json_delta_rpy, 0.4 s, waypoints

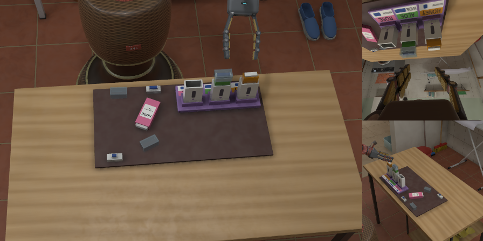R 577 286 1072, 81 -19 -55, 22 98 -1, 73. Camera 1551 -171 2442, -49 14 -86, 21 98 4

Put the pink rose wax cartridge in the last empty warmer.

{"arm": {"position": {"x": 22.4, "y": -102.7, "z": -2.8}, "rotation": {"roll": 5.6, "pitch": 25.4, "yaw": -6.1}}}
